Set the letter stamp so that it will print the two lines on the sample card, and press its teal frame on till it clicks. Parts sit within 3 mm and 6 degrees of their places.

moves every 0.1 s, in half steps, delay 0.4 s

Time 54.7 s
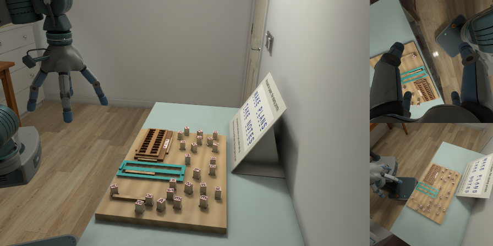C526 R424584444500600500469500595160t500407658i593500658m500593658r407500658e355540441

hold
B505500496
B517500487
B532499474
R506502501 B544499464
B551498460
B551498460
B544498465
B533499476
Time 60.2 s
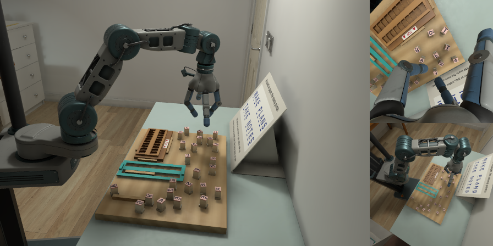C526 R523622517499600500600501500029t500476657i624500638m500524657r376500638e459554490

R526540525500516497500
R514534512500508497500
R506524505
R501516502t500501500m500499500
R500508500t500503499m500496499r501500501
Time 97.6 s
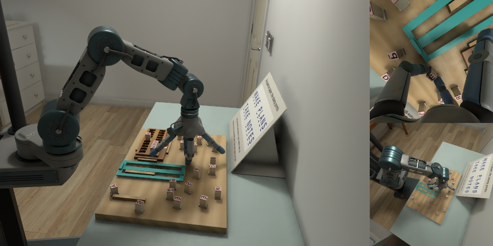C526 R508649484500600500488500599021t500480657i624500638m500520657r376500638e447549466

R500498500i499500501m500498498r502500502
R500486500i498500502r503500503
R498468501i497500502r504500504
R498450501500502500500
R495440504500508500500i498500502r501500500
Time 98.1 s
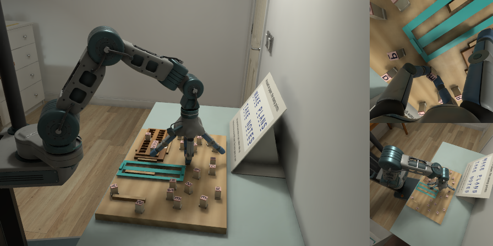C526 R508649484500600500488500599016t500483658i624500638m500518658r377500639e447549466

R487446510498524501500i497500503
R476460521498542501500
R463480530501566502500i499500501
R450492537501584502500i501500499
R445498541500592500500
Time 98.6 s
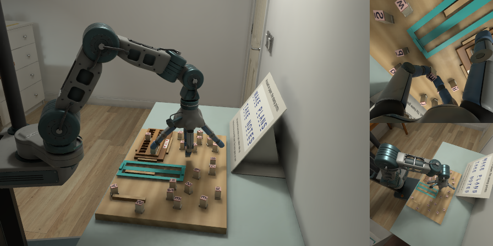C526 R507638485501600500492500600017t500482657i621500641m500518657r380500642e441546465

R445500543500596500500
R443500545501598502500
R444500542501598502500
R445502541501596502500
R449502538501590502500e478496501
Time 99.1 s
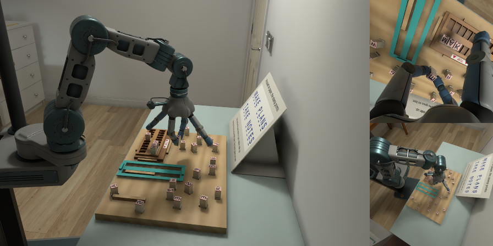C526 R495634494501600500558500582017t500482657i619500642m500518657r380500642e432541467

R459504533501574502500
R470504523500554500500
R482504513501532502500
R492504506501514502500
hold
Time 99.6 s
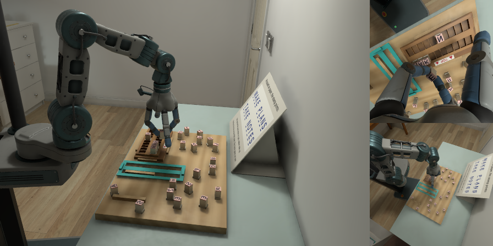C526 R481634504501600500600500509017t500482657i620500642m500518657r380500642e425539469

hold
hold
hold
hold
hold
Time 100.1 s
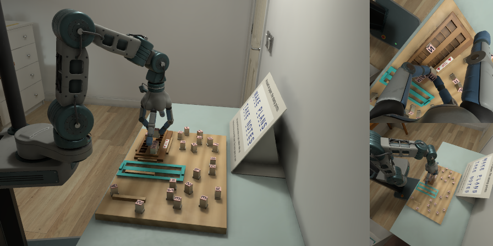C526 R478635507500600500599500489017t500482657i620500642m500518657r380500642e425539469

hold
R500508500
R500518500
R500526500
R500530500
R500530500
R500526500
R500518500
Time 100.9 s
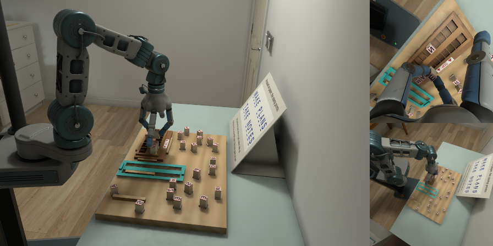C526 R478638507500600500599500489017t500482657i620500642m500518657r380500642e426539470

R500512500
R500510500
R500510500
hold
hold
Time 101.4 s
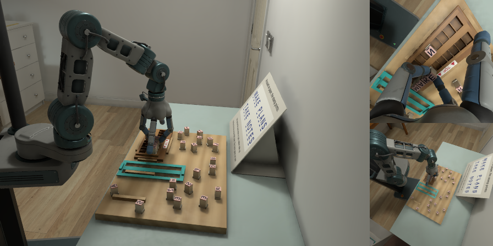C526 R478644507500600500599500489017t500482657i620500642m500518657r380500642e429540472

hold
Rm500499500
Rt500501500m500501500
Rt500498500m500502500
hold
hold
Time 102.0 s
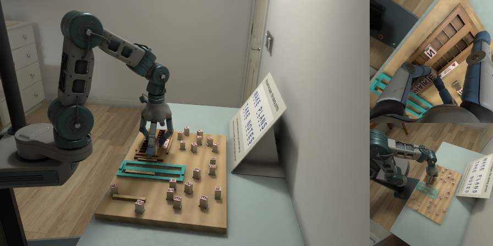C526 R478646507500600500599500489017t500482657i620500642m500518657r380500642e429540472

Ri502500499m500501500r499500499
R500496500t500499500i503500497r497500498
R500486500r497500497
R500476500t500498500i503500497m500502500
R500466497r498500498
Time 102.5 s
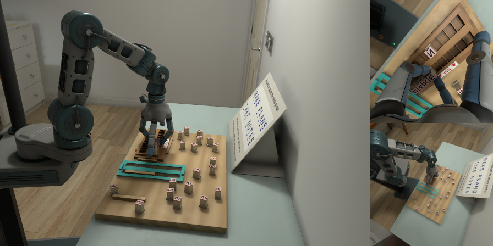C526 R478646507500600500599500489020t500480657i620500642m500520657r380500641e429540472

R507466490500502500500
R519472476500506500500
R538482457500512500500
R557492435500516500500
R571498415500520500500
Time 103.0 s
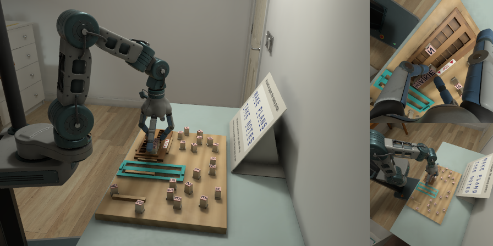C526 R478639506500600500599500488024t500478657i623500639m500522657r376500638e426539470

R580500406500522500500
R582500402500522500500
R583500401499522498500
R580502406499522498500
R571508417499520498500
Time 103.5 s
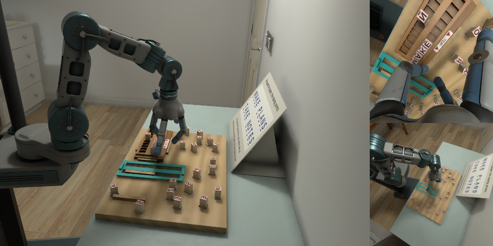C526 R494637488500600501596500474025t500478657i624500639m500522657r376500638e432541466

R555514437499516498500
R536518458499510498500
R520518477499506498500
R508514491
R503510500
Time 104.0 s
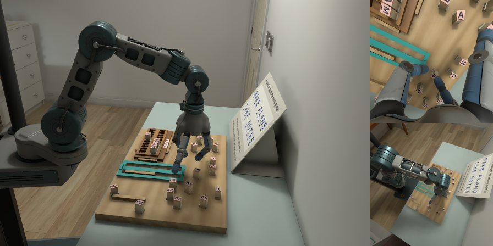C526 R513638465499600501590501456025t500478657i624500639m500522657r376500638e446547461

hold
hold
hold
hold
hold
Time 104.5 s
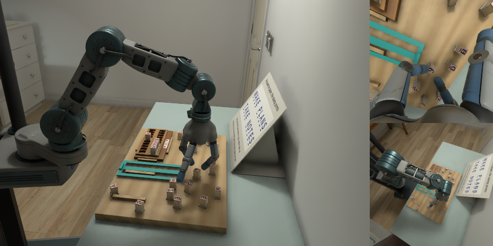C526 R516641462500600500589500454025t500478657i624500639m500522657r376500638e449548460

R497512500
R497524500e502508493
R497530500
R499526498
R500520500
R500512500t500504500m500495500
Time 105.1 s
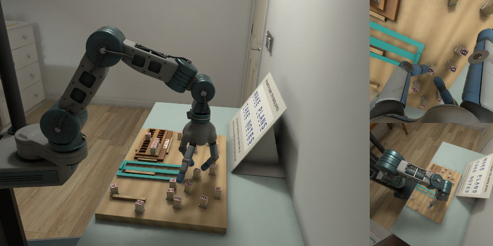C526 R515644462500600500589500454025t500478657i624500639m500522657r376500638e450549459

R500504500
Rt500504500m500495500
Rt500504500m500495500
Rt500501500m500498499
Ri499500501m500497498r501500501
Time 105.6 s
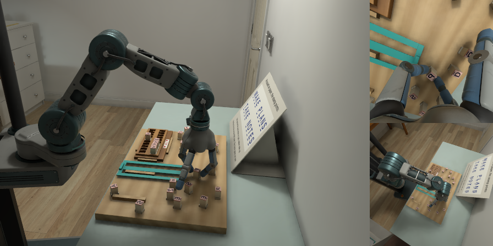C526 R515648462500600500589500454019t500481657i624500639m500519657r376500638e451550459

R500498500t500500499i498500502r502500502
R500486500m500498499r503500502
R500468500i498500502r502500502
R498450501500496500500r502500502
R496440505500490500500t500502499r503500503
